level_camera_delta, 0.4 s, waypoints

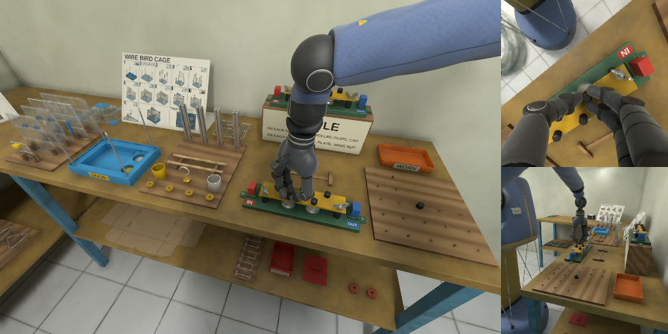R 112 480 423, -1 100 0, -57 0 82, 5, tips 0 -15 176, 15 13 178, -15 13 178. Camera 545, 0 67 74, 100 0 0

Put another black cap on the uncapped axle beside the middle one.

R500491500500500500508t500495500i500505500m500504500
